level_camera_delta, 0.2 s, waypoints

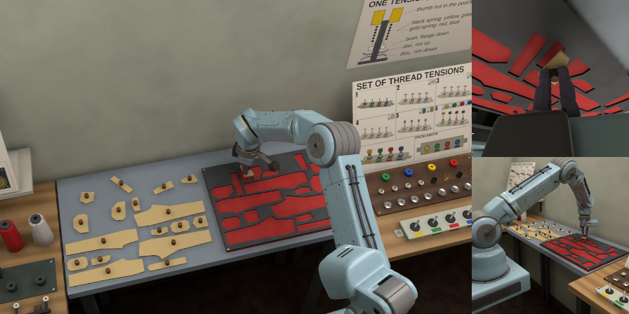R 96 1296 999, 0 100 0, 38 0 92, 10. Base. Camera 1343, 4 78 63, 100 -5 0

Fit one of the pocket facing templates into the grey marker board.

R496511498500501500490
